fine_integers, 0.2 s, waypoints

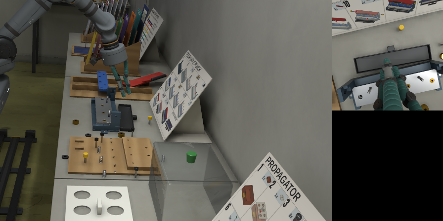R 601 251 103, 35 0 -94, 47 -86 17, 17. Base. Camera 396 -1597 742, 19 92 -35, 98 -16 12
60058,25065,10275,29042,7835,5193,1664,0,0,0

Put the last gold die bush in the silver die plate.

56990,29484,9659,29063,7853,5141,718,1,24,0
